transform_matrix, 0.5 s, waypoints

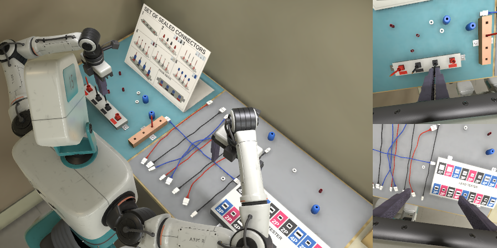R 370 -315 235, 0 0 -100, 0 -100 0, 128. L 364 300 129, 0 0 -100, -10 -100 0, 4. Base. Camera -153 -602 1278, 43 39 -81, 67 -74 0
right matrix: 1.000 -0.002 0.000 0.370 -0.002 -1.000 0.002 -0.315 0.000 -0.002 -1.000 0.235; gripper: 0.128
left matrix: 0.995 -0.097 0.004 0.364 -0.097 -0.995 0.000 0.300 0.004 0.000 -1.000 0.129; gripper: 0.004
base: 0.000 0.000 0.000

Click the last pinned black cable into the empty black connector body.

left matrix: 0.995 -0.097 0.004 0.364 -0.097 -0.995 0.000 0.299 0.004 0.000 -1.000 0.100; gripper: 0.000
